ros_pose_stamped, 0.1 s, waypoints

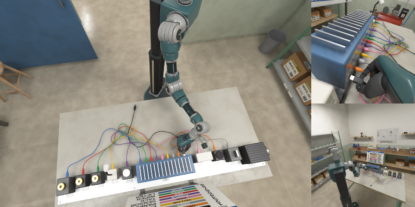R 424 -571 55, 26 -31 -91, -78 -62 -1, 5, tips 16 31 125, 16 57 125, 7 45 63, -11 43 56, -22 42 51. Base. Camera 330 -775 1142, -19 34 -92, 86 51 1
pose: {position: {x: 0.4243, y: -0.5707, z: 0.0553}, orientation: {x: 0.882, y: -0.425, z: 0.187, w: 0.086}}
gripper: {position: 0.0048}
thumb: {thumb_x: 0.0163, thumb_y: 0.0311, thumb_z: 0.1247}
index: {index_x: 0.0164, index_y: 0.0572, index_z: 0.1252}
middle: {middle_x: 0.0067, middle_y: 0.0447, middle_z: 0.0628}
ring: {ring_x: -0.0105, ring_y: 0.0426, ring_z: 0.0557}
little: {little_x: -0.0221, little_y: 0.0417, little_z: 0.0510}
base: {forward: 0.0000, left: 0.0000, turn_left: 0.000}

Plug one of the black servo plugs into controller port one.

pose: {position: {x: 0.4280, y: -0.5731, z: 0.0551}, orientation: {x: 0.883, y: -0.420, z: 0.189, w: 0.086}}
gripper: {position: 0.0000}
thumb: {thumb_x: 0.0173, thumb_y: 0.0417, thumb_z: 0.1217}
index: {index_x: 0.0176, index_y: 0.0466, index_z: 0.1219}
ring: {ring_x: -0.0098, ring_y: 0.0425, ring_z: 0.0559}
little: {little_x: -0.0212, little_y: 0.0404, little_z: 0.0523}
base: {forward: -0.0002, left: -0.0002, turn_left: 0.000}
